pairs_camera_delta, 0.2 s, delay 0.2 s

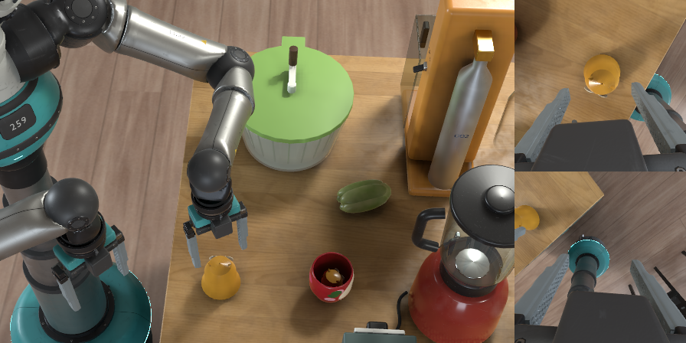R -244 175 1266, 0 58 82, -74 55 -39, 80. L -68 145 1488, 4 64 77, -91 35 -24, 80. Camera 1418, 0 -58 -82

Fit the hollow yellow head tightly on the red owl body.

R: position x=+0 y=+0 z=+0 | L: position x=-1 y=+18 z=+23
